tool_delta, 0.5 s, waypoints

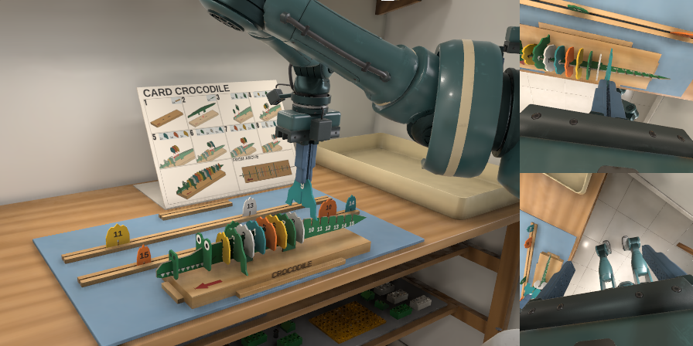R 524 139 1003, 0 100 0, 97 0 -24, 110. L 94 296 910, -2 100 1, 84 1 55, 2. Base. Camera 469, 1 31 95, 100 -4 0

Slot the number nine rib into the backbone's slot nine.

R500500500 L497502519499500496498
